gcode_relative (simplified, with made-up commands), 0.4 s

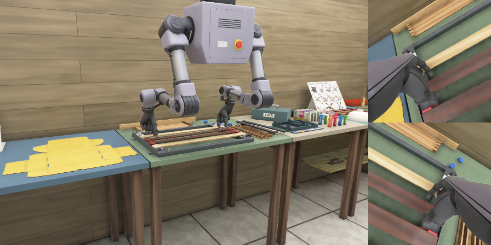R 260 -233 60, -33 17 -93, 94 0 -33, 25, tips 15 19 125, 23 74 126, 5 44 74, -11 40 66, -27 37 59. L 262 229 61, -33 -17 -93, -94 1 33, 25, tips 15 -18 124, 23 -74 126, 5 -43 74, -11 -40 66, -27 -37 59. Base. Camera -1124 770 462, 86 -45 -22, -46 -89 0

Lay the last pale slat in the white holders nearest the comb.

T1 G91 G1 X67.0 Y5.6 Z25.8 A0.3 B-4.6 C0.0 S8.7
T1 M100 (thumb) -0.8 8.1 -1.0
T1 M100 (index) -1.6 -9.8 -0.9
T2 G91 G1 X66.1 Y5.7 Z25.2 A-0.1 B-4.7 C0.5 S7.3
T2 M100 (thumb) 0.0 -13.2 0.0
T2 M100 (index) -1.5 7.9 0.1
